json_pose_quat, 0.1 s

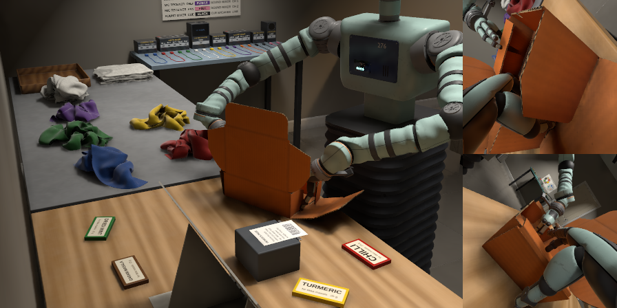R 521 -150 66, 14 37 -92, -19 92 35, 81, tips 9 -5 104, 21 111 92, 3 89 104. L 506 92 15, 35 2 -94, -18 98 -4, 0, tips 12 -22 104, 17 -32 101, 4 -31 101. Base. Camera 1447 1009 686, -57 -74 -37, -79 62 -2
{"right": {"position": [0.521, -0.150, 0.066], "rotation": [0.087, -0.081, 0.976, 0.184], "gripper": 0.081, "thumb": [0.009, -0.005, 0.104], "index": [0.021, 0.111, 0.092], "middle": [0.003, 0.089, 0.104]}, "left": {"position": [0.506, 0.092, 0.015], "rotation": [0.177, -0.095, 0.980, -0.005], "gripper": 0.000, "thumb": [0.012, -0.022, 0.104], "index": [0.017, -0.032, 0.101], "middle": [0.004, -0.031, 0.101]}, "base": [0.000, 0.000, 0.000]}

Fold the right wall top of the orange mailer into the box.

{"right": {"position": [0.521, -0.150, 0.065], "rotation": [0.086, -0.082, 0.976, 0.182], "thumb": [0.008, -0.012, 0.102], "middle": [0.004, 0.087, 0.105]}, "left": {"position": [0.506, 0.093, 0.011], "rotation": [0.177, -0.094, 0.980, -0.008], "thumb": [0.016, -0.048, 0.094], "index": [0.014, -0.016, 0.091], "middle": [0.006, -0.019, 0.089]}}
